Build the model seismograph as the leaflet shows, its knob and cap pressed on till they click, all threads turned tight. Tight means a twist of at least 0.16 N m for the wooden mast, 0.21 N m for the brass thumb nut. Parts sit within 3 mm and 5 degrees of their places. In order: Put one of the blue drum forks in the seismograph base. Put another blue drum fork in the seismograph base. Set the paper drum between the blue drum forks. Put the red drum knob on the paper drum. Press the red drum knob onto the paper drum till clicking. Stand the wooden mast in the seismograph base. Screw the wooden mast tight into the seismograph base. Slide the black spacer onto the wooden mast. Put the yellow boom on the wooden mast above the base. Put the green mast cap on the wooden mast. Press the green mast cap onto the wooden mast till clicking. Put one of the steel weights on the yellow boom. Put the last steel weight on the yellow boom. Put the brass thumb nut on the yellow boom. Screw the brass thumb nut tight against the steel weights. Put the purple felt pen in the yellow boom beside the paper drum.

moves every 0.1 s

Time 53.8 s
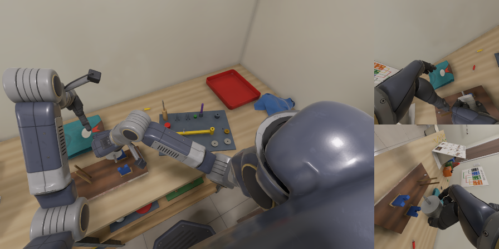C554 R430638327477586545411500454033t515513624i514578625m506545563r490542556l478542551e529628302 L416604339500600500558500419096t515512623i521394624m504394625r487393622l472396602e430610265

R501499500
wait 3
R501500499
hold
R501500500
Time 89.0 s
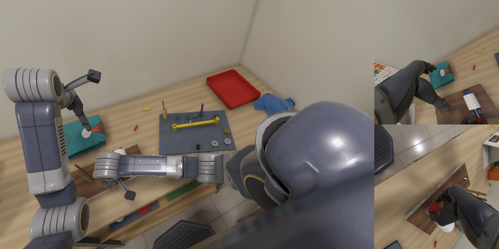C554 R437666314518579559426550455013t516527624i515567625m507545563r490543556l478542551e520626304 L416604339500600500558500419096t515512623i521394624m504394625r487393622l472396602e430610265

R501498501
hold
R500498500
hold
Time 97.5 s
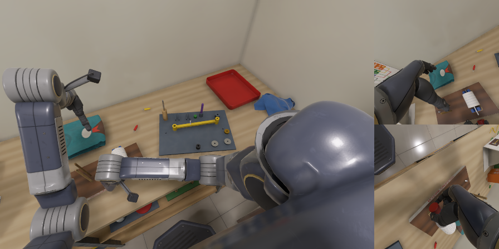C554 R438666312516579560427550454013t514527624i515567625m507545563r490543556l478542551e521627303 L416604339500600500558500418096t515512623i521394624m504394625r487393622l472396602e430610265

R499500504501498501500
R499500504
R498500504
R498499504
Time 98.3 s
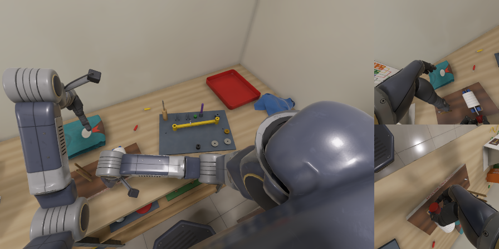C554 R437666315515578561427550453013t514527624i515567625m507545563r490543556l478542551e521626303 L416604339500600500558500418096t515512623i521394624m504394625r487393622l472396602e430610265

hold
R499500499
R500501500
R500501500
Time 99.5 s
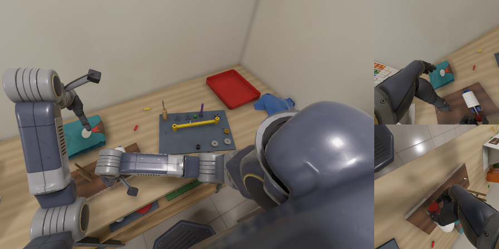C554 R436666316515578561427550453013t515527624i515566625m507545563r490543556l478542551e520626304 L416604339500600500558500418096t515512623i521394624m504394625r487393622l472396602e430610265

R499501500
R500501501
hold
R501500501
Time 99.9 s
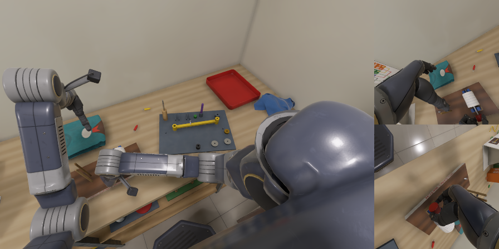C554 R436666317515578561427550453013t515527624i515566625m507545563r490543556l478542551e520626304 L416604339500600500558500418096t515512623i521394624m504394625r487393622l472396602e430610265

R500500502
R499499503
R498499504
R501500499
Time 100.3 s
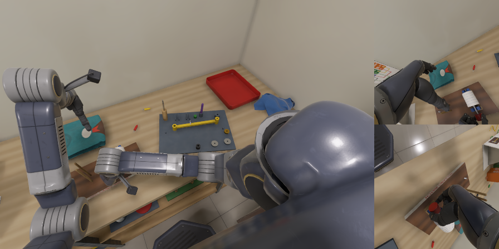C554 R436666317515578560427550453013t516527625i515566625m507545563r490543556l478542551e520626305 L415604339500600500558500419096t515512623i521394624m504394625r487393622l472396602e430610265

hold
R501500499
hold
hold
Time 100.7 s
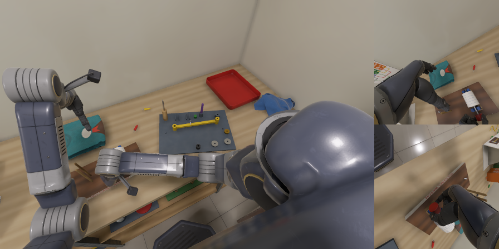C554 R436666317515578561427550453013t515527624i515566625m507545563r490543556l478542551e520626304 L416604339500600500558500418096t515512623i521394624m504394625r487393622l472396602e430610265

hold
R503499494
R506499490
R506500490
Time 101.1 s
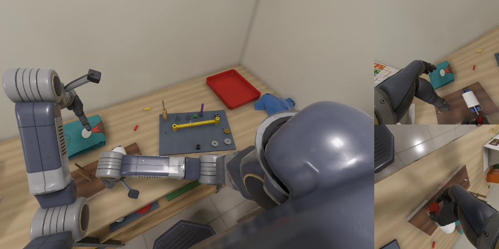C554 R438666314515578560427550453013t515527624i515566625m507545563r490543556l478542551e521626303 L416604339500600500558500418096t515512623i521394624m504394625r487393622l472396602e430610265

R504499492
R503499494
R502500496
hold
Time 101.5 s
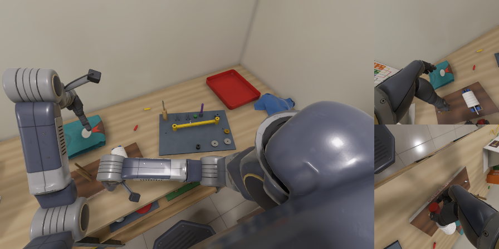C554 R438666312515578561427550453013t515527624i515566625m507545563r490543556l478542551e522627302 L416604339500600500558500418096t515512623i521394624m504394625r487393622l472396602e430610265

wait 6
R500499500
R498499502499499500500
R497500504
R498500505
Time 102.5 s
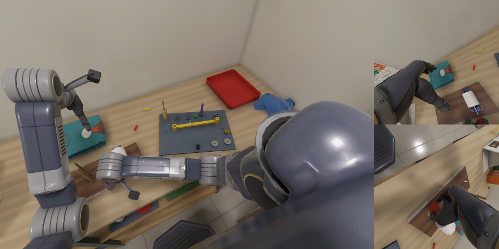C554 R437666314514579560428550452013t515527624i515566625m507545563r490543556l478542551e521627303 L416604339500600500558500419096t515512623i521394624m504394625r487393622l472396602e430610265

R498500504
R498499504500499500500
R498499504
R498499504
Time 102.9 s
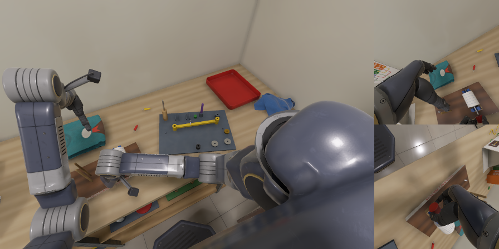C554 R436666316514579560428550451013t515527624i515566625m507545563r490543556l478542551e521626304 L416604339500600500558500419096t515512623i521394624m504394625r487393622l472396602e430610265

R499499503
R500500502
hold
R500498501
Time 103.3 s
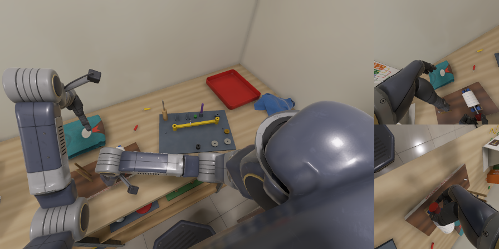C554 R436666317514579560428550451013t515527624i515566625m507545563r490543556l478542551e520626304 L416604339500600500558500418096t515512623i521394624m504394625r487393622l472396602e430610265

hold
R499500500
R499501500
R499501501
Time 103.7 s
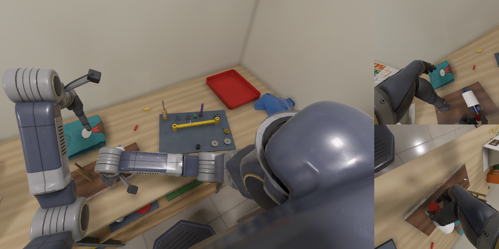C554 R435666317514579560428550451013t516527624i515566625m507545563r490543556l478542551e520626305 L416604339500600500558500418096t515512623i521394624m504394625r487393622l472396602e430610265

hold
R500500502
Rt499520494
R500499502
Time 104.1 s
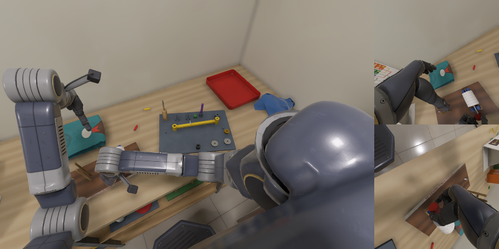C554 R435666317514579560428550451013t516527624i515566625m507545563r490543556l478542551e520625305 L415604339500600500558500419096t515512623i521394624m504394625r487393622l472396602e430610265

R500498502
hold
R499499502
R498499502
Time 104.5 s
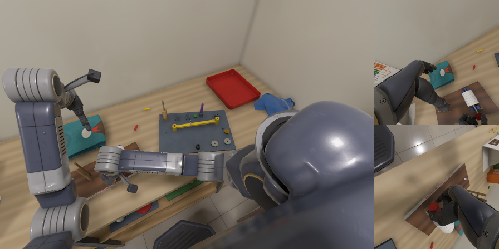C554 R435666318514579560428550451013t516527624i515566625m507545563r490543556l478542551e519625305 L416604339500600500558500419096t515512623i521394624m504394625r487393622l472396602e430610265

R498500501
R499501501
R500501502
hold
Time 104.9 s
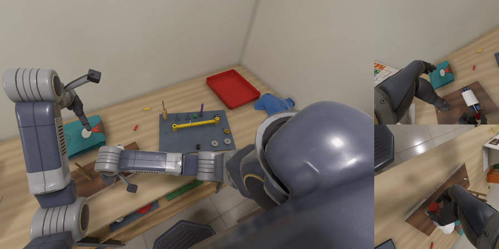C554 R435666318514579560428550451013t516527624i515566625m507545563r490543556l478542551e519625305 L416604339500600500558500418096t515512623i521394624m504394625r487393622l472396602e430610265

R500499503
R499499503t498520494
R498499504
R497500505
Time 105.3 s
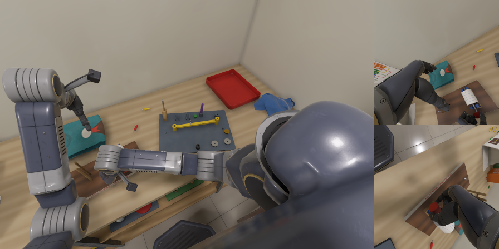C554 R434666319514579560428550451013t515527624i515566625m507545563r490543556l478542551e519625306 L415604339500600500558500418096t515512623i521394624m504394625r487393622l472396602e430610265

R498500504
R501499499
hold
hold
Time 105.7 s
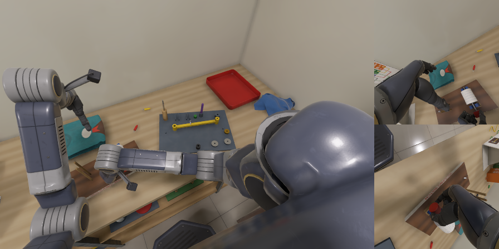C554 R434666319514579560428550451013t513527624i515567625m507545563r490543556l478542551e519625306 L416604339500600500558500419096t515512623i521394624m504394625r487393622l472396602e430610265

hold
hold
hold
R503500494
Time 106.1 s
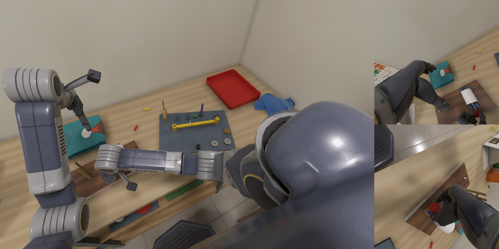C554 R435666319514579560428550451013t513528624i515567625m507545563r490543556l478542551e519625306 L416604339500600500558500418096t515512623i521394624m504394625r487393622l472396602e430610265

R506500488t502519494
R506499488
R505499491
R504500494
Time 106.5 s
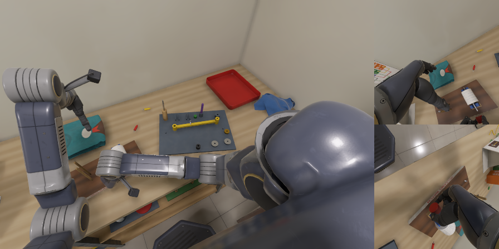C554 R437666315514579560428550451013t512527624i515566625m507545563r490543556l478542551e521626303 L416604339500600500558500418096t515512623i521394624m504394625r487393622l472396602e430610265

R502500496t504520494
R501499497500500499500
hold
hold
hold
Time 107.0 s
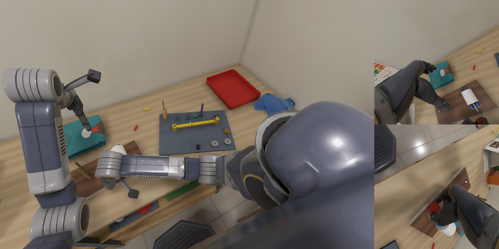C554 R437666314514579560429550451013t514527624i515566625m507545563r490543556l478542551e521626303 L416604339500600500558500418096t515512623i521394624m504394625r487393622l472396602e430610265

hold
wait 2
R500500501
R500499503
R500498504500499501500
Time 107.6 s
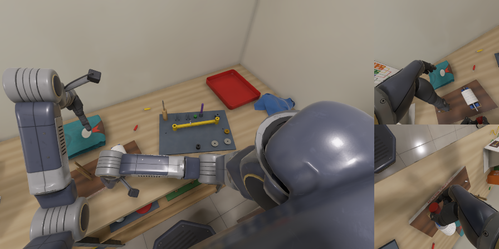C554 R437666315514579560429550451013t514527624i515566625m507545563r490543556l478542551e521626303 L416604339500600500558500419096t515512623i521394624m504394625r487393622l472396602e430610265

R500498505
R500499505501499500500
R499499504
R499499504500499500500
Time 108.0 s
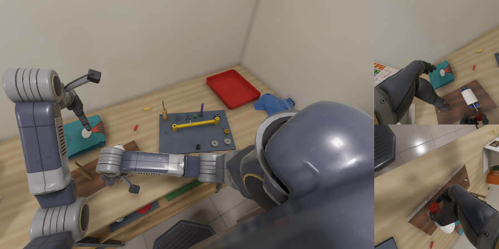C554 R436665317513578561429550450013t514527624i515566625m507545563r490543556l478542551e521626304 L416604339500600500558500418096t515512623i521394624m504394625r487393622l472396602e430610265

R499499504
R499499504
R499499503
R500500502
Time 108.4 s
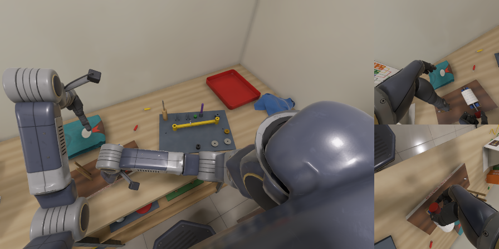C554 R436665319513579561430550450013t514527624i515566625m507545563r490543556l478542551e520625305 L416604339500600500558500418096t515512623i521394624m504394625r487393622l472396602e430610265

R500499501
R500498500
hold
R499499499
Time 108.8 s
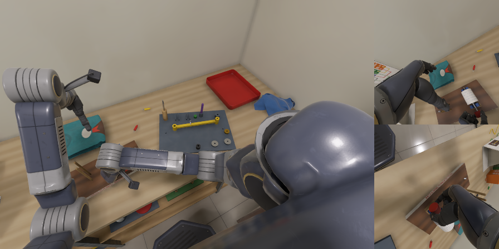C554 R435665320513579561430550450013t514527624i515566625m507545563r490543556l478542551e520625305 L416604339500600500558500418096t515512623i521394624m504394625r487393622l472396602e430610265

R499500500
R500501500
R500501500
R501501501
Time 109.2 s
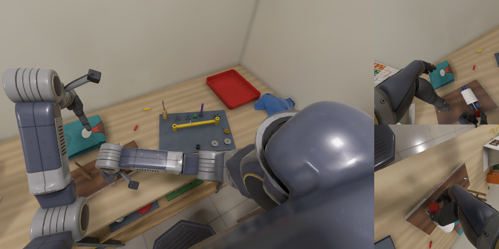C554 R435666320513579561430550450013t515527624i515566625m507545563r490543556l478542551e520625305 L416604339500600500558500418096t515512623i521394624m504394625r487393622l472396602e430610265

hold
R501498501
R500498501
R499498501
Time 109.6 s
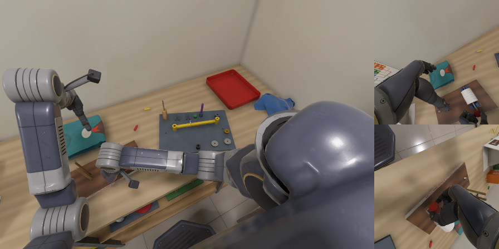C554 R435665320513579561430550450013t515527624i515566625m507545563r490543556l478542551e520625306 L416604339500600500558500418096t515512623i521394624m504394625r487393622l472396602e430610265

hold
R499500500
hold
R499501501
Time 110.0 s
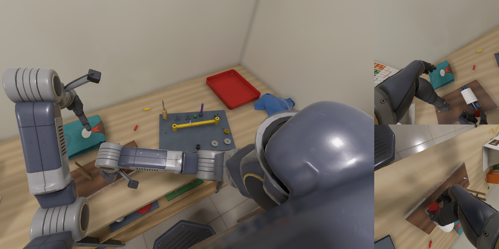C554 R435665320513579561430550450013t516527624i515566625m507545563r490543556l478542551e519625306 L416604339500600500558500418096t515512623i521394624m504394625r487393622l472396602e430610265

R500501502
hold
R500500502
R499500503
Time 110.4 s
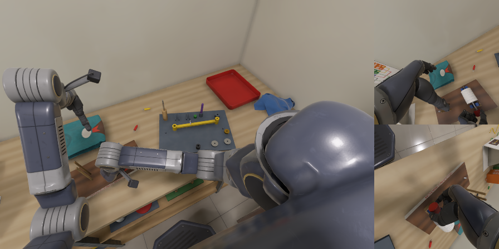C554 R435665321513579561430550450013t516527624i515566625m507545563r490543556l478542551e519625306 L416604339500600500558500419096t515512623i521394624m504394625r487393622l472396602e430610265

R498500504
R501500499
hold
R501500498
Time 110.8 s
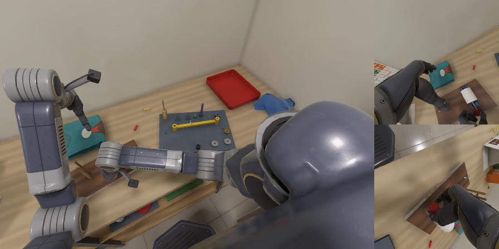C554 R435665321513579561429550450013t516527624i515567625m507545563r490543556l478542551e519625306 L416604339500600500558500419096t515512623i521394624m504394625r487393622l472396602e430610265

hold
hold
hold
hold
R500499502
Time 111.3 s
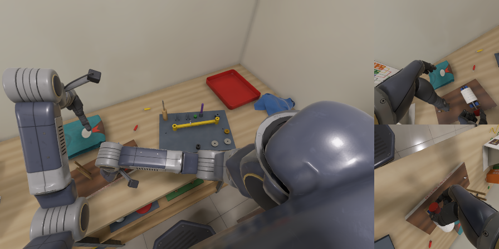C554 R435665321513579561430550450013t515527624i515567625m507545563r490543556l478542551e519625306 L416604339500600500558500418096t515512623i521394624m504394625r487393622l472396602e430610265

R499499504501500501500
hold
Rt499520494
R500500502500500500500
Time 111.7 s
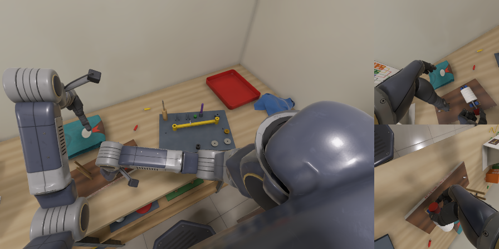C554 R434665322512578561429550450013t516527624i515566625m507545563r490543556l478542551e519625306 L416604339500600500558500418096t515512623i521394624m504394625r487393622l472396602e430610265

hold
hold
R503499496
R505499491
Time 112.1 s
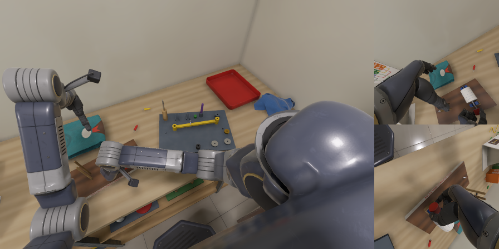C554 R435665321512578561429550450013t515527624i515567625m507545563r490543556l478542551e520625306 L415604339500600500558500419096t515512623i521394624m504394625r487393622l472396602e430610265

R505500489
R504499491
R504500493
R503500496
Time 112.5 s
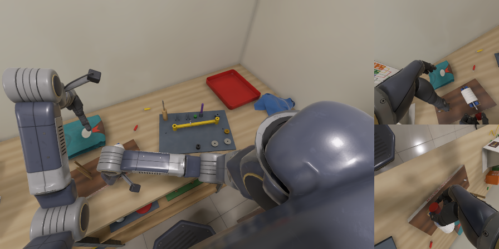C554 R437665317512578561429550450013t514528624i515567625m507545563r490543556l478542551e521626304 L416604339500600500558500418096t515512623i521394624m504394625r487393622l472396602e430610265

hold
hold
hold
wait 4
R500499500500499500500
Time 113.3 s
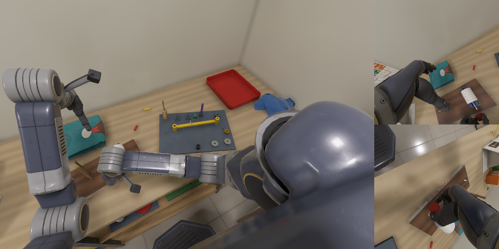C554 R437665317512578561429550450013t514528624i515567625m507545563r490543556l478542551e522626304 L416604339500600500558500418096t515512623i521394624m504394625r487393622l472396602e430610265

R499500502500498500500
R499501504500498500500
R499501505
R499500504499499500500
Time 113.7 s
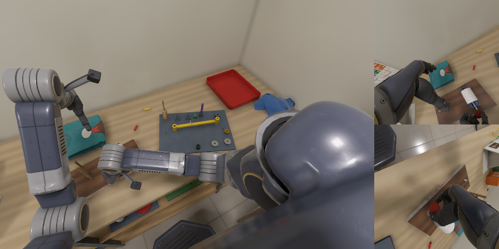C554 R436666319511578561431550448013t514528624i515567625m507545563r490543556l478542551e521626304 L416604339500600500558500419096t515512623i521394624m504394625r487393622l472396602e430610265

R499499503
R500499503
hold
R500499500
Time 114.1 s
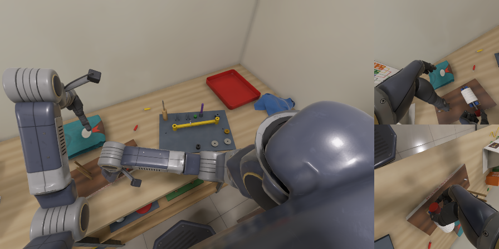C554 R436666321511579561431550447013t514528624i515567625m507545563r490543556l478542551e521626305 L416604339500600500558500418096t515512623i521394624m504394625r487393622l472396602e430610265

R499498499
R499499499
R499500500
R500501500
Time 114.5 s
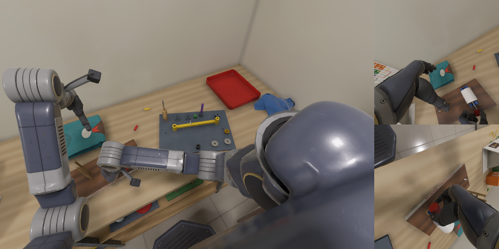C554 R435666321510579561431550447013t514528624i515567625m507545563r490543556l478542551e520625305 L416604339500600500558500418096t515512623i521394624m504394625r487393622l472396602e430610265

R500501500
R501501500
R501499501
Rt503520494
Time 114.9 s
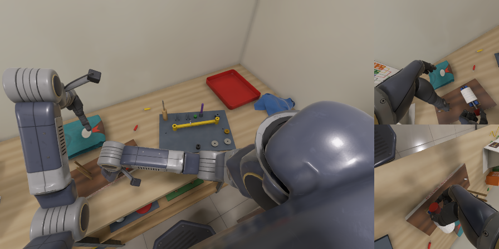C554 R435666321510579561431550447013t514528624i515567625m507545563r490543556l478542551e520625305 L416604339500600500558500418096t515512623i521394624m504394625r487393622l472396602e430610265

R501498500
R500498500
hold
hold
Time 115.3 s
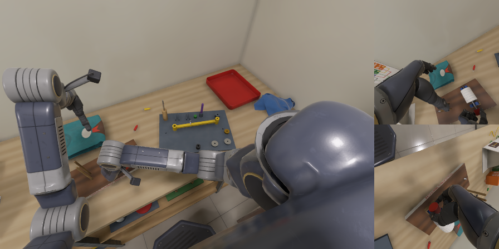C554 R435666321510579561431550447013t515527624i515567625m507545563r490543556l478542551e520625306 L416604339500600500558500418096t515512623i521394624m504394625r487393622l472396602e430610265

R499500500
R499501500
hold
R501500501
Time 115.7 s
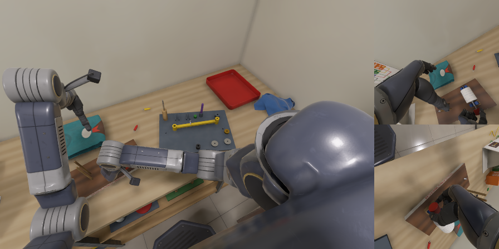C554 R434666322510579561431550447013t516527624i515566625m507545563r490543556l478542551e520625306 L416604339500600500558500418096t515512623i521394624m504394625r487393622l472396602e430610265

hold
R500499502t500520494i503482495
R499499503
R498499504
